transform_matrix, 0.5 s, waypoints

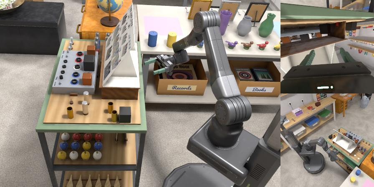R 587 -73 108, 29 96 0, -96 29 0, 86. Base. Camera -156 945 1068, 45 -58 -68, -74 -67 7
matrix: 0.001 -0.958 0.288 0.587 -0.002 0.288 0.958 -0.073 -1.000 -0.001 -0.002 0.108; gripper: 0.086
base: 0.000 0.000 0.000

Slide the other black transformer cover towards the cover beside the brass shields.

matrix: 0.001 -0.963 0.270 0.594 -0.001 0.270 0.963 -0.087 -1.000 -0.001 -0.001 0.068
